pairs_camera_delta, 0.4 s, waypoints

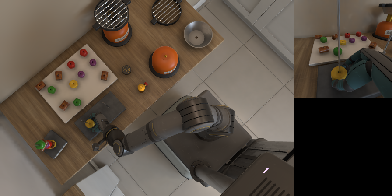R -229 103 1043, -68 20 70, -12 -98 16, 18, tips 12 18 105, 12 59 105, 6 38 53. Base. Camera 1084, 0 -16 -99

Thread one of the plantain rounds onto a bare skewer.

position x=+0 y=+1 z=+4 rotation rx=+0.0 ry=+0.0 rz=-0.1 grip=-14 thumb thumb_x=+1 thumb_y=+9 thumb_z=-2 index index_x=+1 index_y=-9 index_z=-2 middle middle_x=+0 middle_y=+0 middle_z=+0 | base forward=+0 left=+1 turn_left=+0.0
